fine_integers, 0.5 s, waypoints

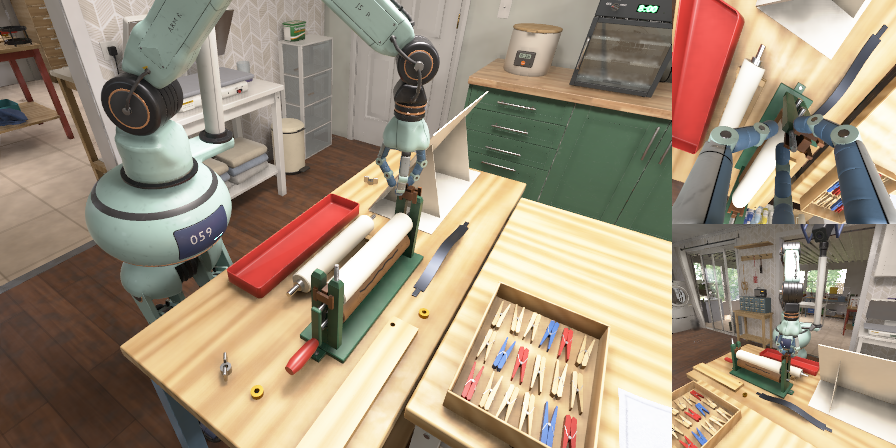R 469 247 191, 0 0 -100, 100 0 0, 25, tips 0 -16 145, 20 10 146, -20 10 146. Base. Camera 754 -429 598, -45 68 -58, 83 56 2
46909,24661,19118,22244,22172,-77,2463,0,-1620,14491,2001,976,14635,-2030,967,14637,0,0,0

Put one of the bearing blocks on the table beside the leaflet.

46441,25043,24797,22245,22177,-114,963,0,-1633,14531,1458,852,14472,-1485,851,14477,-15,-8,-3
